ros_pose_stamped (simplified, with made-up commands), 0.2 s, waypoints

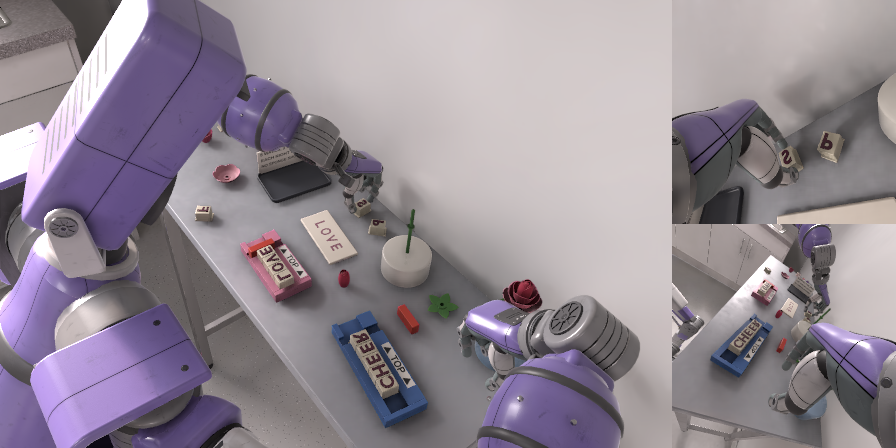R 459 -306 1012, -1 0 -100, 16 99 0, 24, tips 15 20 124, 15 75 125, 6 43 74, -10 40 66. L 596 122 908, 0 0 -100, -100 -8 0, 19, tips 15 -23 124, 15 -70 126, 6 -44 74, -10 -40 66. Base. Camera 48 -531 1718, 42 56 -72, 81 -59 1
right_pose: {position: {x: 0.4594, y: -0.3060, z: 1.0119}, orientation: {x: -0.078, y: -0.997, z: -0.001, w: 0.005}}
right_gripper: {position: 0.0241}
right_thumb: {thumb_x: 0.0148, thumb_y: 0.0198, thumb_z: 0.1240}
right_index: {index_x: 0.0146, index_y: 0.0745, index_z: 0.1254}
right_middle: {middle_x: 0.0065, middle_y: 0.0432, middle_z: 0.0741}
right_ring: {ring_x: -0.0099, ring_y: 0.0403, ring_z: 0.0660}
left_pose: {position: {x: 0.5960, y: 0.1218, z: 0.9081}, orientation: {x: -0.734, y: 0.679, z: 0.000, w: 0.002}}
left_gripper: {position: 0.0185}
left_thumb: {thumb_x: 0.0153, thumb_y: -0.0231, thumb_z: 0.1242}
left_index: {index_x: 0.0152, index_y: -0.0697, index_z: 0.1255}
left_middle: {middle_x: 0.0063, middle_y: -0.0436, middle_z: 0.0740}
left_ring: {ring_x: -0.0098, ring_y: -0.0402, ring_z: 0.0663}
base: {forward: 0.0000, left: 0.0000, turn_left: 0.000}

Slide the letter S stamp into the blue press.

right_pose: {position: {x: 0.4590, y: -0.3063, z: 1.0119}, orientation: {x: -0.078, y: -0.997, z: -0.001, w: 0.005}}
right_gripper: {position: 0.0235}
right_thumb: {thumb_x: 0.0149, thumb_y: 0.0197, thumb_z: 0.1240}
right_index: {index_x: 0.0144, index_y: 0.0744, index_z: 0.1254}
right_middle: {middle_x: 0.0065, middle_y: 0.0433, middle_z: 0.0744}
right_ring: {ring_x: -0.0099, ring_y: 0.0404, ring_z: 0.0649}
left_pose: {position: {x: 0.5962, y: 0.1218, z: 0.9030}, orientation: {x: -0.734, y: 0.679, z: -0.001, w: 0.002}}
left_gripper: {position: 0.0120}
left_thumb: {thumb_x: 0.0154, thumb_y: -0.0269, thumb_z: 0.1241}
left_index: {index_x: 0.0154, index_y: -0.0650, index_z: 0.1252}
left_middle: {middle_x: 0.0065, middle_y: -0.0437, middle_z: 0.0746}
left_ring: {ring_x: -0.0098, ring_y: -0.0402, ring_z: 0.0667}
